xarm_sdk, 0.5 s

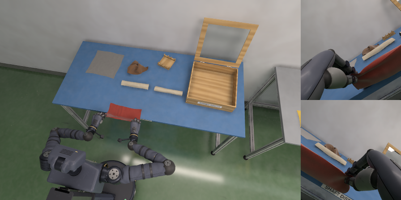R 503 -221 930, 70 11 -71, 70 7 71, 0, tips 15 40 125, 21 53 126, 4 52 126, -13 47 122, -28 49 109. L 504 34 931, 70 -12 -71, -70 7 -71, 0, tips 16 -41 126, 23 -53 127, 4 -49 127, -12 -47 122, -28 -49 110. Base. Camera -5 -507 2341, 45 12 -88, 20 -98 -4
right.set_servo_cartesian([502.6, -220.8, 929.8, 135.0, -1.9, 97.4])
right.set_gripper_position(0)
right.move_thumb(14.8, 39.6, 125.2)
right.move_index(21.2, 52.7, 126.3)
right.move_middle(4.0, 52.2, 126.4)
right.move_ring(-12.9, 47.4, 121.9)
right.move_little(-27.9, 48.8, 109.1)
left.set_servo_cartesian([503.8, 34.3, 931.1, -135.0, -1.9, -97.6])
left.set_gripper_position(0)
left.move_thumb(15.7, -41.1, 125.9)
left.move_index(23.3, -53.2, 126.5)
left.move_middle(3.9, -49.3, 126.5)
left.move_ring(-12.4, -47.2, 122.0)
left.move_little(-27.9, -48.8, 109.5)
base.move(0.0, 0.0, 0.0)

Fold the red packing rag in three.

right.set_servo_cartesian([492.1, -220.3, 931.2, 136.1, -2.2, 97.3])
right.set_gripper_position(2)
right.move_thumb(16.8, 60.8, 117.0)
right.move_index(19.8, 39.6, 121.5)
right.move_middle(4.6, 44.6, 122.5)
right.move_little(-27.9, 48.7, 109.1)
left.set_servo_cartesian([490.4, 34.1, 931.7, -135.7, -2.1, -97.6])
left.set_gripper_position(3)
left.move_thumb(17.0, -64.3, 117.1)
left.move_index(20.3, -39.4, 121.2)
left.move_middle(4.6, -41.9, 122.5)
